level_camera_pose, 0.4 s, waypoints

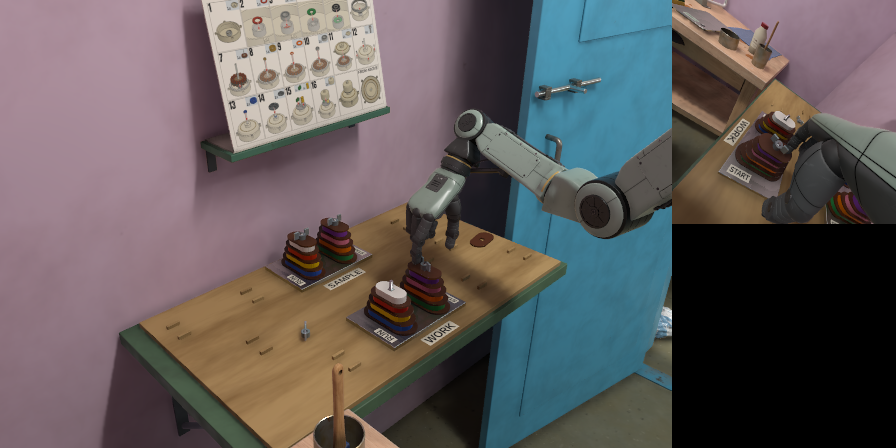R 195 655 1140, 0 100 0, -79 0 -61, 52, tips 19 9 149, 20 108 150, 8 52 89, -13 49 79. Base. Camera 777, -1 46 89, 100 2 0
R549664535500600500421500439052t500500500i500500500m500500500r500500500 B500500500

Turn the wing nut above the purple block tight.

R557664532500600500420500440050i499495500
